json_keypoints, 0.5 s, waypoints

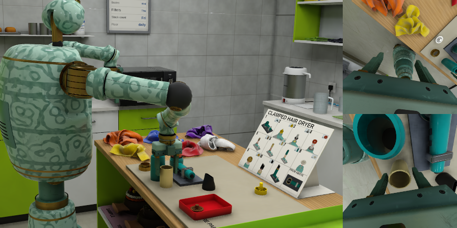R 395 -210 73, 0 -1 -100, 99 -16 0, 65. L 376 270 286, 0 0 -100, 26 -96 0, 86. Base. Camera -486 -1582 647, 54 82 -21, 84 -54 3
{"right": {"points": [395.2, -208.9, 192.7, 352.9, -202.8, 72.8, 436.8, -216.7, 72.6]}, "left": {"points": [376.2, 270.3, 405.9, 389.6, 219.4, 285.9, 361.8, 321.2, 286.0]}, "base": [0.0, 0.0, 0.000]}

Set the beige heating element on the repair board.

{"right": {"points": [396.0, -207.4, 231.2, 353.1, -201.8, 111.5, 437.0, -215.5, 111.0]}, "left": {"points": [375.9, 270.3, 405.7, 389.4, 219.3, 285.7, 361.5, 321.2, 285.7]}, "base": [0.1, 0.0, 0.000]}
